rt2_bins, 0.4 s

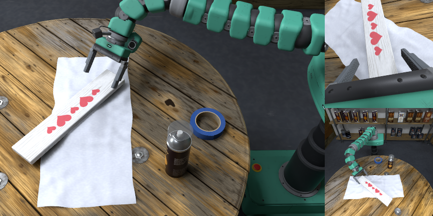R 884 -33 80, 40 53 -74, 80 -60 0, 110. Camera 732 771 894, -4 -63 -77, -100 3 3

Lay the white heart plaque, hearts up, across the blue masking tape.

0 126 126 115 124 133 126 0
